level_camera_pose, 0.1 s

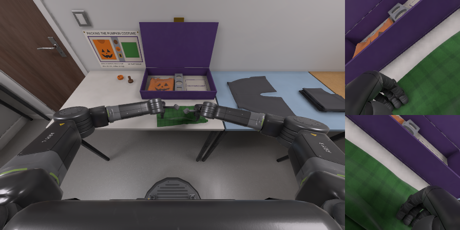R 155 607 446, 1 100 0, 1 0 100, 23, tips 15 28 124, 21 67 125, 4 66 125, -13 67 121, -28 69 109. L -65 608 470, 0 100 0, 0 0 -100, 30, tips 15 -24 124, 21 -68 125, 4 -70 125, -13 -70 122, -28 -72 109. Base. Head 0 52. Camera 1423, 0 80 61, 100 0 0
R539652361501600500501500600023t500500500i500500500m500500500r500500500l500500500 L484652367500600500500500400030t500500500i500500500m500500500r500500500l500500500 B500500500 E500500

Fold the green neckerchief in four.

R539653361501600500500500600033t500491501i500501500m500503500r500503500l500503500 L484653366500600500500500400045t500510500i500491500m500495500r500495500l500496500 E501500
